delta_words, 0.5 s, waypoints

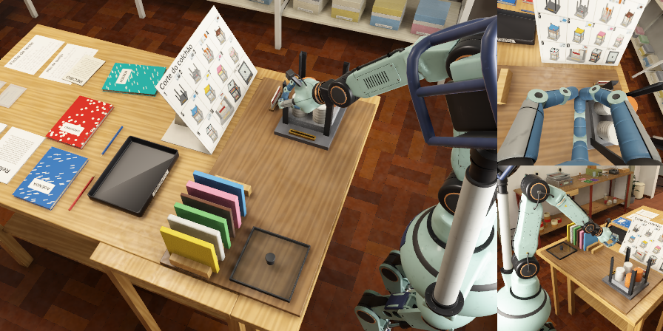R 49 1019 993, -60 62 50, 73 16 66, 2, tips 0 -12 143, 6 3 141, -7 4 141. Base. Camera 1257, -4 80 60, 100 6 0

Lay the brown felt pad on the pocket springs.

R left 62 down 62 near 175 tipaway 13 ccw 11 tipleft 11 open 21t500492504i511506505m490506505 B500500500
